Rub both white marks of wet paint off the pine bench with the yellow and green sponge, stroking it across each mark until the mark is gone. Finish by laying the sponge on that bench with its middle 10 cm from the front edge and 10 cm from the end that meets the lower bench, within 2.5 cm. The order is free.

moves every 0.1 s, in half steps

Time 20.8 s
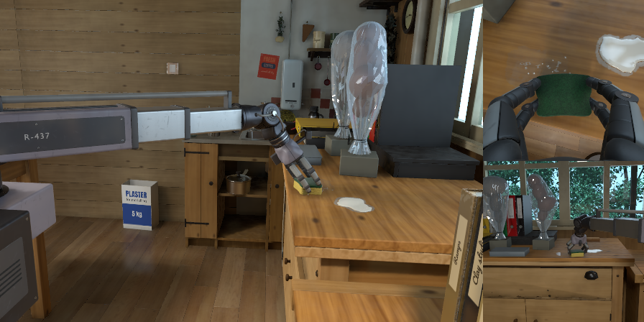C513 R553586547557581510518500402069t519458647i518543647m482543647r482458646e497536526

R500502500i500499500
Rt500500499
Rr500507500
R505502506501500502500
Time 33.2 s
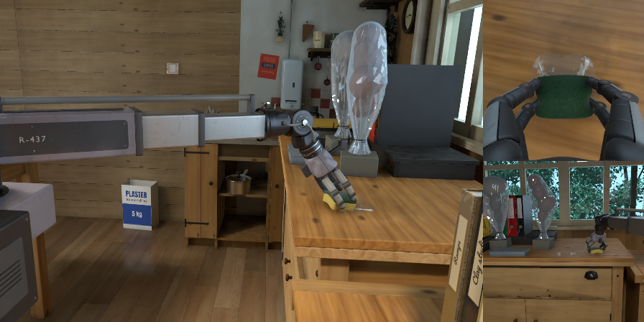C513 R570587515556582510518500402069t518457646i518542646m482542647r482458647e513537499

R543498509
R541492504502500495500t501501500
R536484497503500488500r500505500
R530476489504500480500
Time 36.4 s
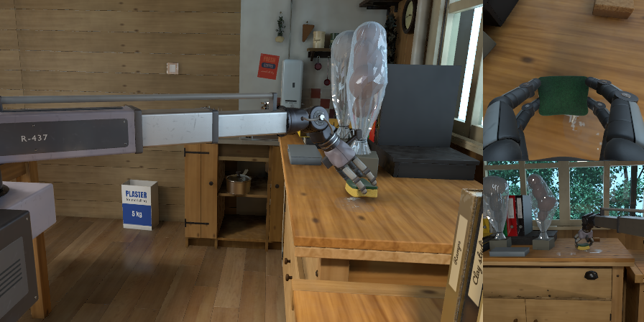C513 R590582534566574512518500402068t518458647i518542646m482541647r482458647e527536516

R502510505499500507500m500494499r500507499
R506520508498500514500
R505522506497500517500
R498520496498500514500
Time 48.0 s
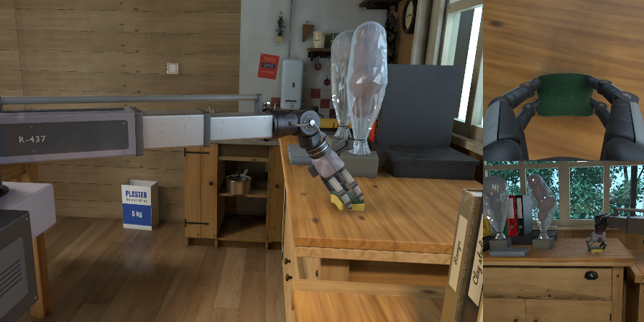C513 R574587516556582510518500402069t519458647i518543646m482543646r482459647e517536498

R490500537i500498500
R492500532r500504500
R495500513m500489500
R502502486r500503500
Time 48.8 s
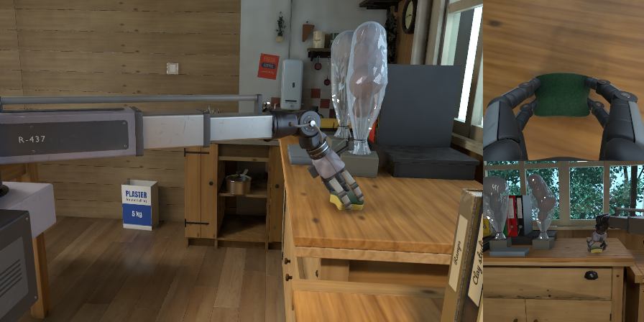C513 R575587512556582511518501402068t519457647i518541646m482539647r482455647e517536497

R513500455r500509499
R511500456t499502500i500501501m500496500
R510500458t499503500m500497500r500510499
R509500465i500502500m500497499
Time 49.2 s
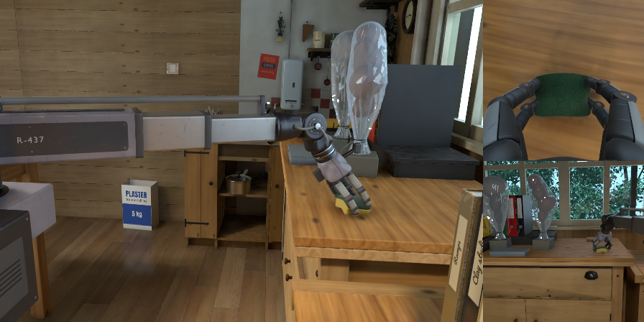C513 R577587505556582511518501402068t518457647i518541647m482540647r482456646e519536489

R505500476m500497499r500510499
R503500488
Rt501502500m500496500r500510500
Rm500496500
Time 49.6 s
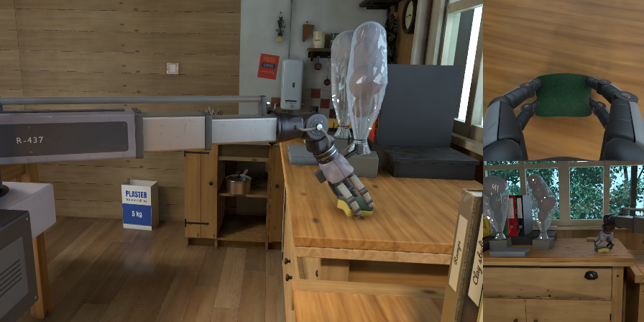C513 R577587502556582511518501402068t518458647i518542647m482542646r482458646e520536487

Rt501502499
R497494493499500494500
R490484487502500486500
R477476478503500481500
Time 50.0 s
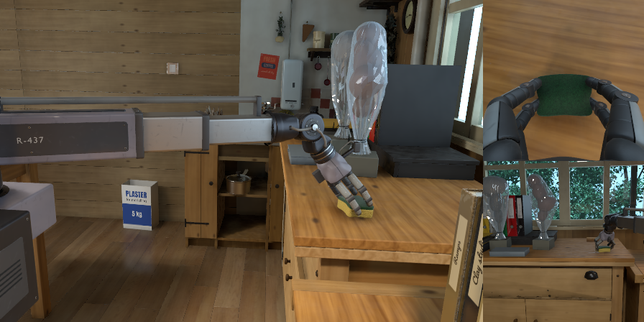C513 R576585500561579511518500402067t519459646i518542647m482544647r482459646e517536486

R465474470503500481500t500499501
R449482455502500486500r500507500
R437492443
R437502443501500502500m500493500
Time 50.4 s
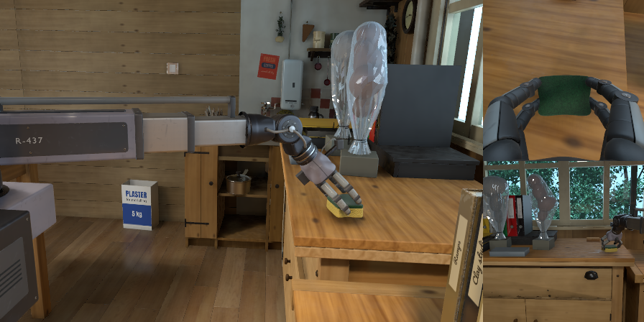C513 R565581490567573512518500402068t519458647i518542647m482544647r482459647e502536477

R451512454499500507500r500507500
R472520471498500514500m500492500
R485522485495500518500m500492499
R492516493498500514500m500492499r500506499
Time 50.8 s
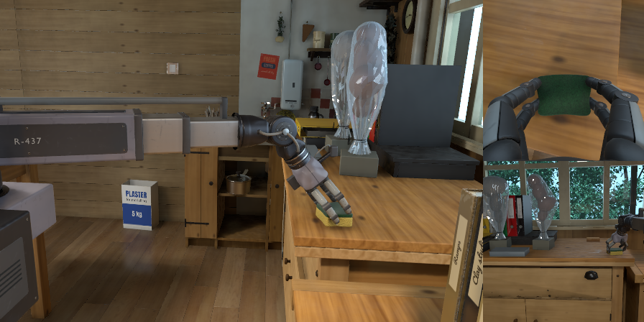C513 R559585485559580511518500402068t519458647i518542647m482543647r482458647e498536471

R497508497499500507500m500492499
Rm500492499
Ri500499500
Rt499498500i500501500m500493500r500506500
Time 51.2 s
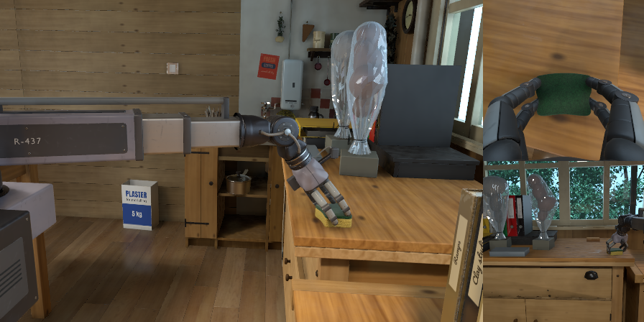C513 R558586485558581511518500402069t519458647i518543647m482542646r482458647e499536471

Rt499492499i500507500m500500501r500500501
Rt499485499i500514500m500507501r500492501
Rt500478499i500522499m500515501r500485500
Rt500485500m500517500r500483499
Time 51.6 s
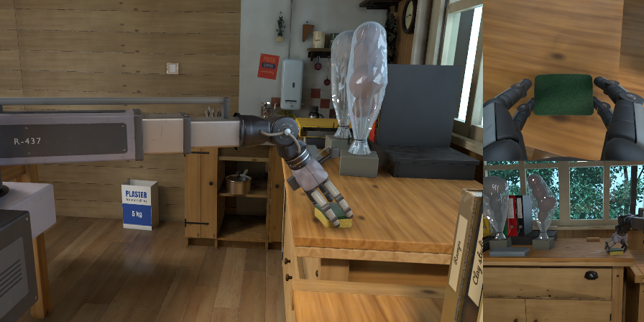C513 R558586485558581511518500402105t518439646i518560647m482554648r482446647e499536471

Rt500495500i500507500m500515499r500485499
Rm500506499r500494499
Rm500501499r500500499
Rt500501500i500498500m500497500r500503500
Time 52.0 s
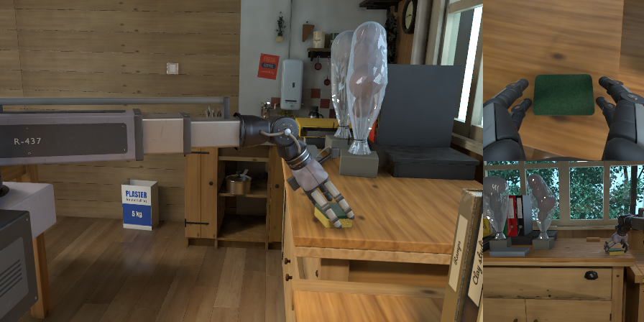C513 R558586485558581511518500402109t518438646i518563647m482563647r482437646e499536471

R495494498500500496500t500495500i500504500m500504500r500496500
R488488497502502490500t500490500i500510500m500510500r500490500
R471480493502502486500t500490501i500511500m500511500r500489500
R455476492503500483500t500494500
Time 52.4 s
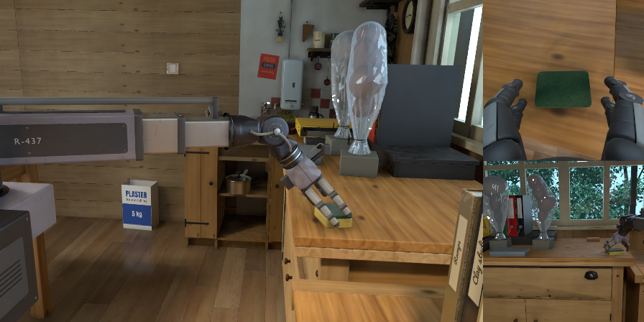C513 R554583484564576511517500402126t518427647i518573646m482573646r482427646e493536470

R432478489502498486500
R414482484501500488500
R409486484502500490500
R415490486503500492500
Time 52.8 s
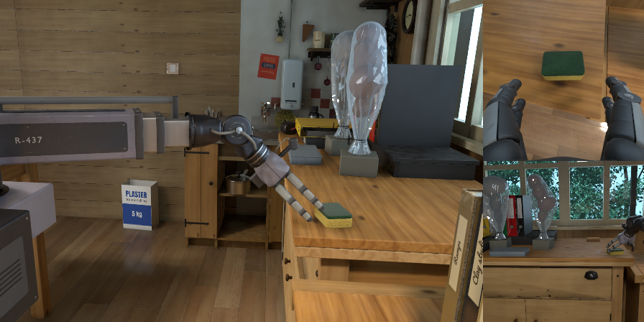C513 R537579481570570513518500402126t518426646i518574647m482574647r482426646e472536466

R438494488502500495500
R459496492500500496500
R480498496
hold
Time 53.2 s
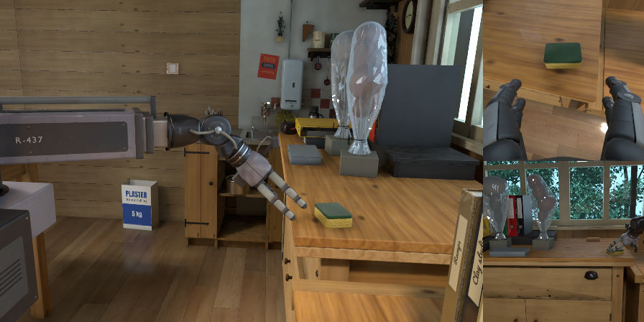C513 R529578479572568513518500402126t518426646i518574647m482574647r482426646e461536463

hold
hold
hold
hold
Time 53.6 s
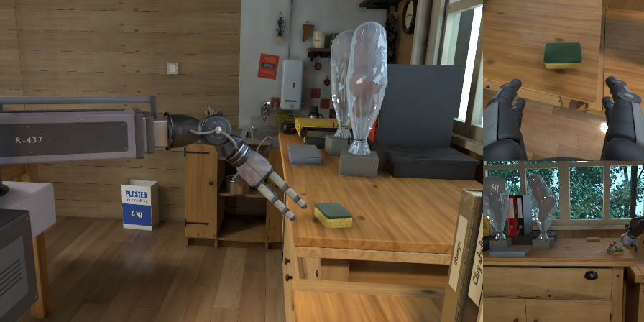C513 R529578479572568513518500402126t518426646i518574647m482574647r482426646e461536463

hold
hold
hold
hold
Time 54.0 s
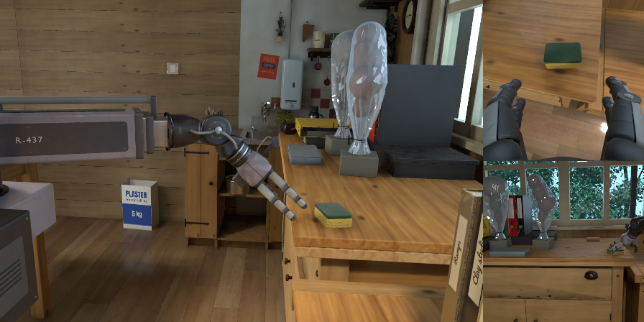C513 R529578479572568513518500402126t518426646i518574647m482574647r482426646e461536463

hold
hold
hold
hold
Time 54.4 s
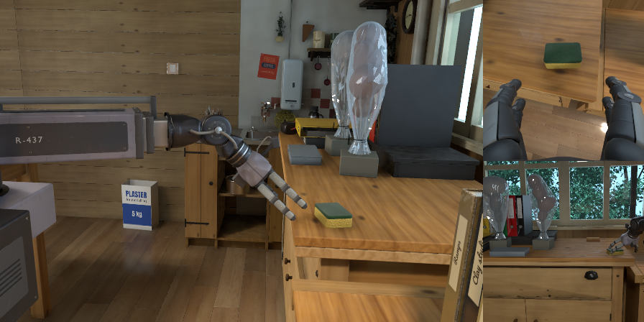C513 R529578479572568513518500402126t518426646i518574647m482574647r482426646e461536463

hold
hold
hold
hold
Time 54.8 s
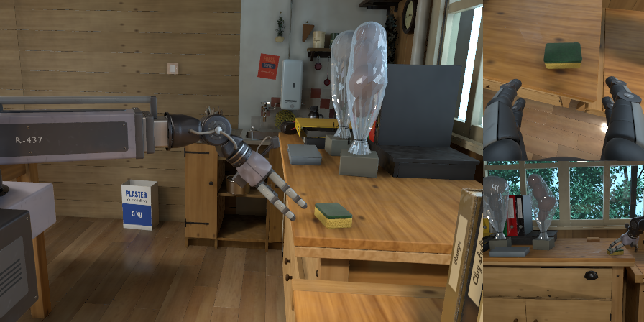C513 R529578479572568513518500402126t518426646i518574647m482574647r482426646e461536463

done
